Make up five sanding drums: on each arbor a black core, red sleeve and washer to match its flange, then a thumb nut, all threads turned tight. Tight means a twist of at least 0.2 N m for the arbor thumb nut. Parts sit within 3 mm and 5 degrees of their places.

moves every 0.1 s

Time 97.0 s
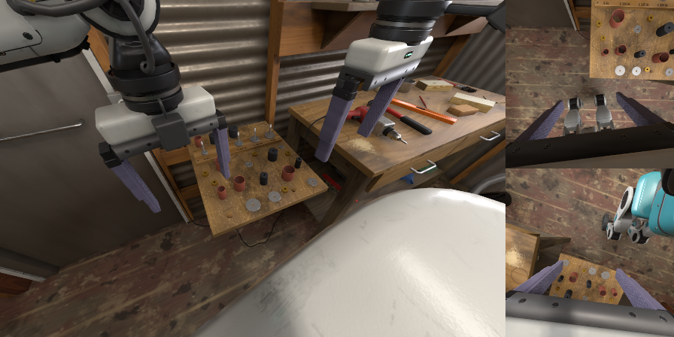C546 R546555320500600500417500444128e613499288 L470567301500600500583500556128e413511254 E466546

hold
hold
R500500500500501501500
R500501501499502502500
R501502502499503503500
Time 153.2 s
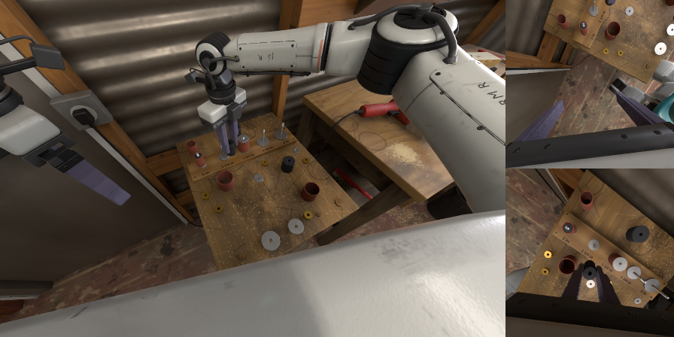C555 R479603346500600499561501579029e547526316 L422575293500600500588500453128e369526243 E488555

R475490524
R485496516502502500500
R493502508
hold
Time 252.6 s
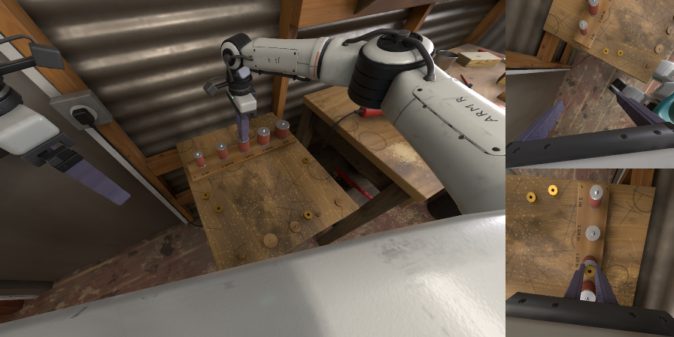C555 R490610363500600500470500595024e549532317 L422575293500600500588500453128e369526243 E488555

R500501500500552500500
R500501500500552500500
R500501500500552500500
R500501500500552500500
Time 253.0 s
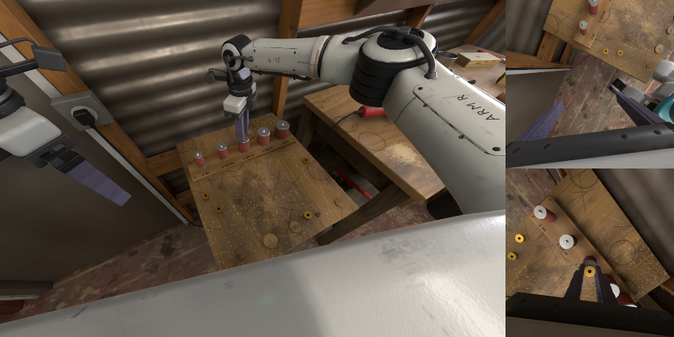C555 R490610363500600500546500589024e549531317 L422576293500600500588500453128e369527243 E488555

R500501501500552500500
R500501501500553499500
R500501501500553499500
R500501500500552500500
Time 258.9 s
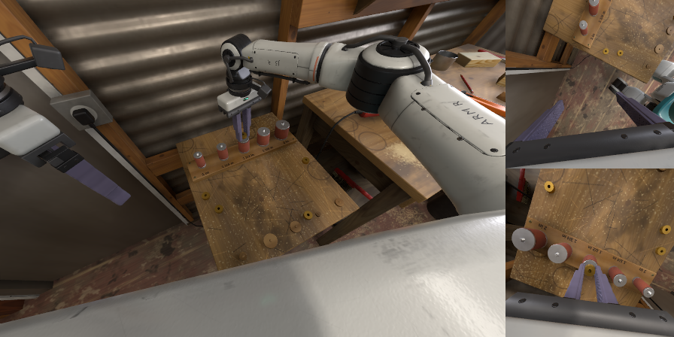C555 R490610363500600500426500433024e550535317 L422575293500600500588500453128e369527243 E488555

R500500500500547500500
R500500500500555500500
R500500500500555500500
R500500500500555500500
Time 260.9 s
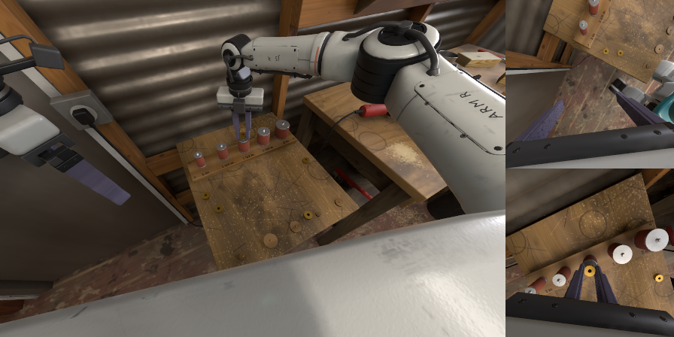C555 R491610363500600500598500481024e549530317 L422575293500600500588500453128e369526243 E488555

R500500501500555499500
R500500501500555500500e499493499
R500500501500556499500
R500500501500556499500
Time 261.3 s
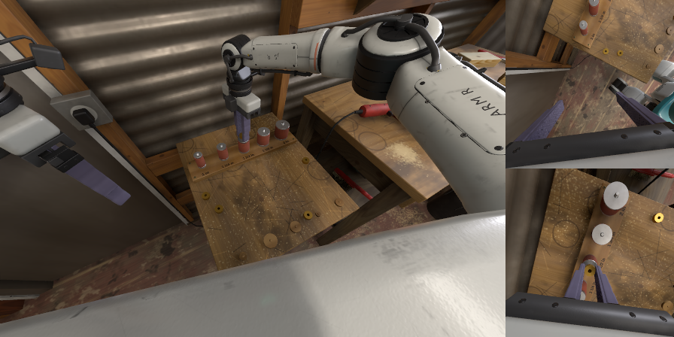C555 R490610363500600500552500415024e548528317 L422575293500600500588500453128e369527243 E488555

R501500501500555499500
R501500501500555500500
R501500500500551500510
R501500500500532499500
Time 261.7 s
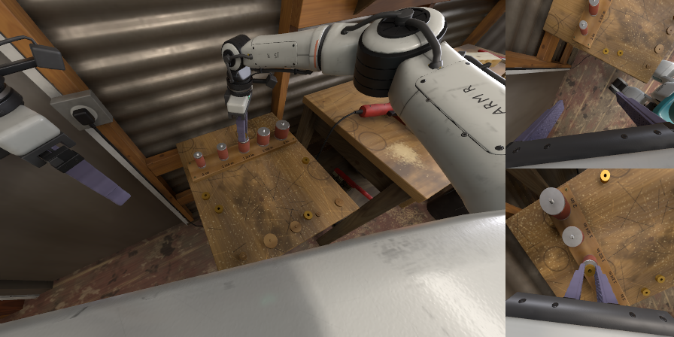C555 R490610363499600500475500403024e548527317 L423576293500600500588500453128e369527243 E488555

R501500500500512499500
hold
hold
hold
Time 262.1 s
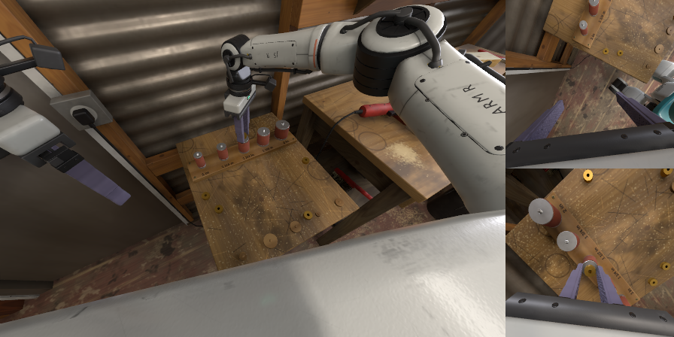C555 R491610363500600500464500407034e547526317 L422576293500600500588500453128e369527243 E488555

R499501500500477500500
R499501500500454500500
R500500500500445500500
R501500500500445500500
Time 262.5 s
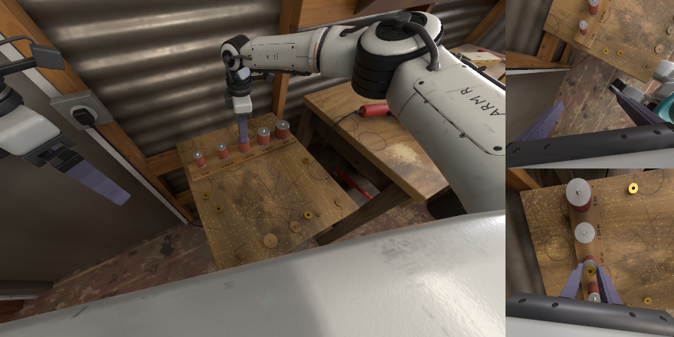C555 R491610363500600500528500404034e548528317 L422576293500600500588500453128e369527243 E488555

R500500500500445501500
R500500500500445500500
R500500500500445500500
R499501500500445500500
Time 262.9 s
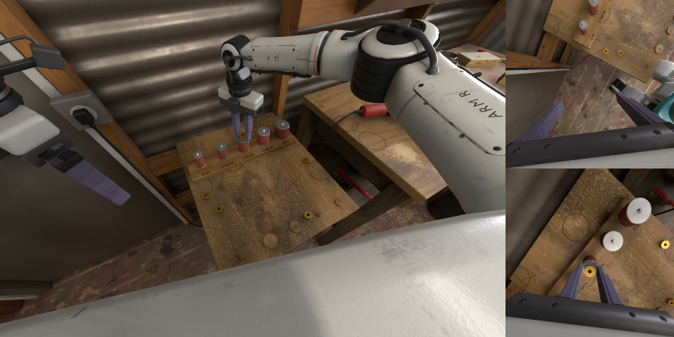C555 R491610363500600500590500456034e548529317 L422576293500600500588500453128e369527243 E488555

R500500500500445500500
R500500500500445500500
R500500500500444501500
R500500500500445501500
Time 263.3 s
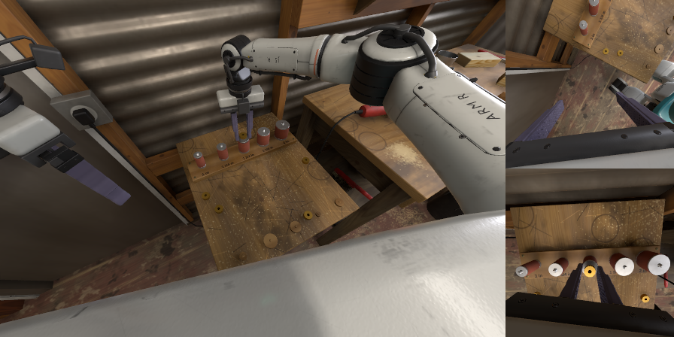C555 R491610363500600500593500537034e549531317 L422576293500600500588500453128e369527243 E488555

R500500500500445500500
R500500500500445500500
R500501500500445500500
R500500500500445500500
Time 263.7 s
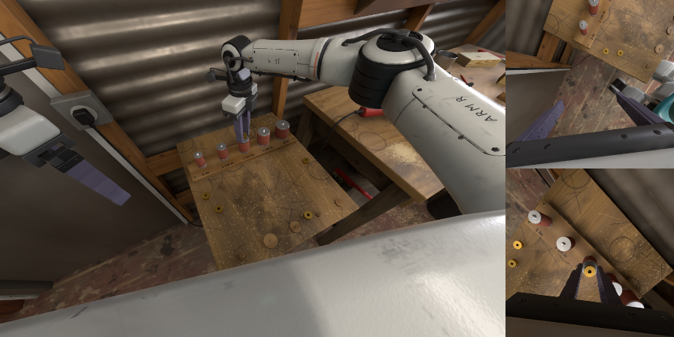C555 R490611363500600500536500593034e549532317 L422576293500600500588500453128e369527243 E488555

R500500500500445500500e499499500
R500500500500445500500
R500500500500445500500
R500500500500445500500
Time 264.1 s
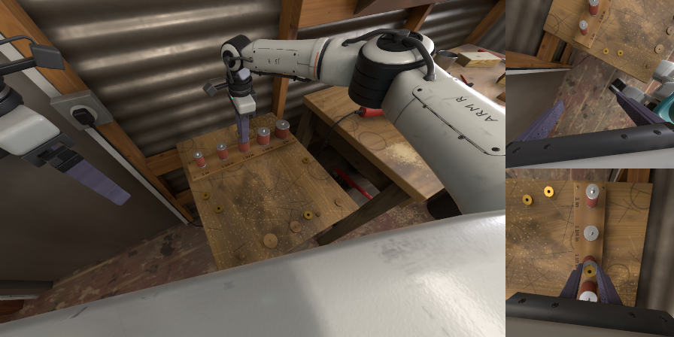C555 R490610363500600500465500594034e549532317 L422575293500600500588500453128e369527243 E488555

R500500500500445500500
R500501500499445500500
R500501500499445500500
R500500500500445500500
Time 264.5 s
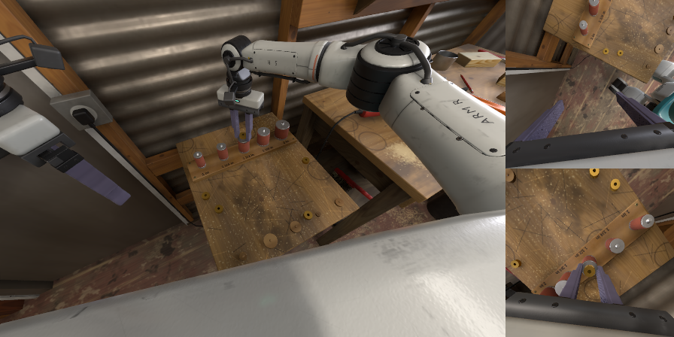C555 R490611363500600500404500528034e549534317 L422575293500600500588500453128e369527243 E488555

R500500500500445500500
R500500500500445500500
R500500500500445500500
R500500500500448500500
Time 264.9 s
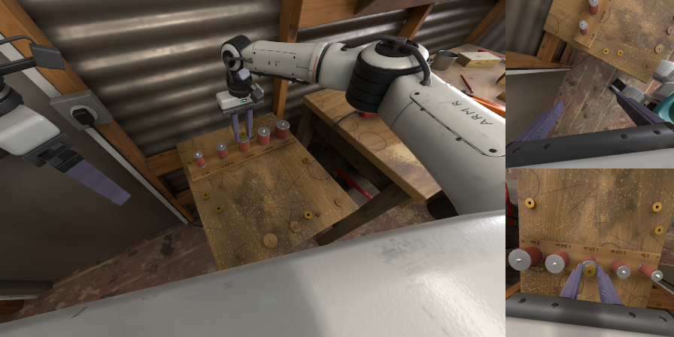C555 R490610363500600500414500449034e550535317 L422575293500600500588500453128e369527243 E488555

R500500500500468500500
R500500500500489500500
hold
R500500500500500500480
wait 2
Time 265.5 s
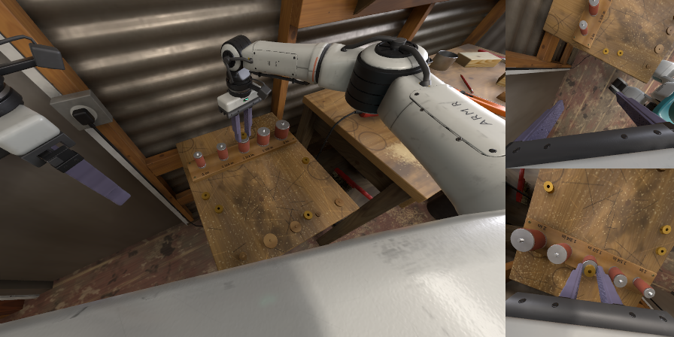C555 R491610363500600500426500433034e550535317 L422575293500600500588500453128e369527243 E488555

hold
hold
hold
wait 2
R500500500500523500500
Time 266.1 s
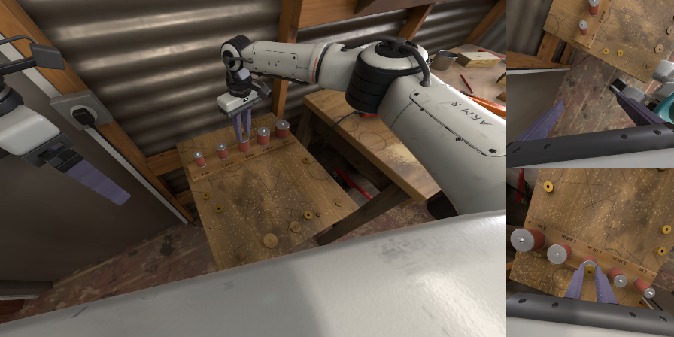C555 R490610363500600500423500436024e550535317 L422575293500600500588500453128e369527243 E488555

R500500500500546500500
R500500500500555500500e501496501
R500500500500555500500
R500500500500555500500
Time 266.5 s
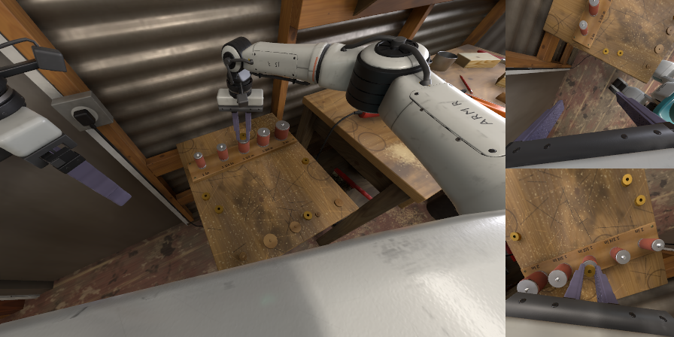C555 R491611363500600500400500502024e550534317 L422576293500600500588500453128e369527243 E488555

R500500500500555500500
R500500500500555500500
R500500500500555499500
R500500500500555499500
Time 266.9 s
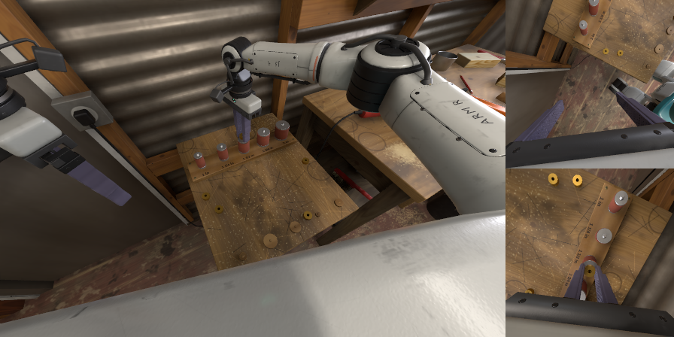C555 R491611363500600500442500581024e550534317 L422576293500600500588500453128e369527243 E488555

R500500500500555500500
R500500500500555500500e499495500 Le500501500
R500500500500555500500
R500500500500556500500
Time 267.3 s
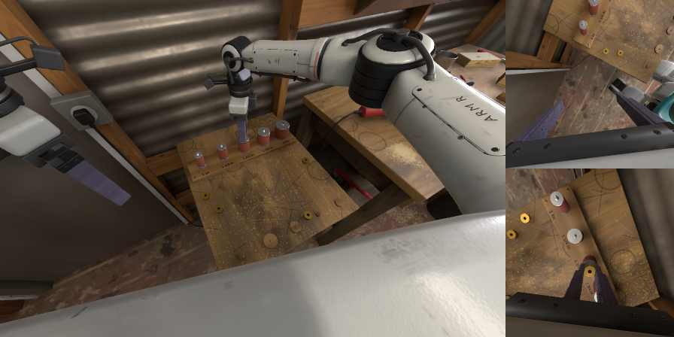C555 R491611363500600500510500599024e549532317 L422576293500600500588500453128e369527243 E488555

R500500500500556500500
R500500500500555500500
R500500500500555500500
R500500501500555499500
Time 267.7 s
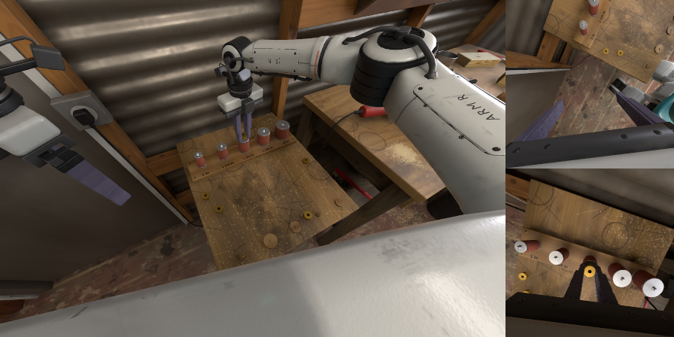C555 R491611363500600500586500551024e550531317 L422576293500600500588500453128e369527243 E488555

R500500501500555499500
R500500501500555500500
R500501501500555500500
R500501501500555500500
